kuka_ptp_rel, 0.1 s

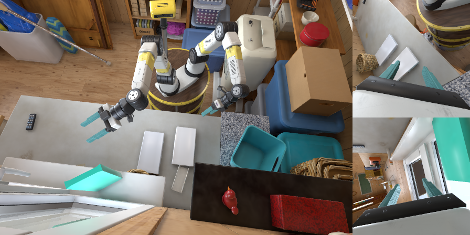R joints 49 1 5 81 -77 57 78, 320 -742 534, -16 -95 -26, 99 -16 0, 72. L joints -17 23 8 92 24 71 4, 500 -138 223, -24 -51 -83, 13 83 -55, 72. Camera 762 -603 1310, -31 24 -92, 62 79 0

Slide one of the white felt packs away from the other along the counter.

R: PTP_REL {A1 1.53, A2 -1.09, A3 -1.97, A4 1.18, A5 1.06, A6 -3.38, A7 -0.97}
L: PTP_REL {A1 -1.06, A2 2.29, A3 0.74, A4 -0.72, A5 0.58, A6 -2.00, A7 -0.32}
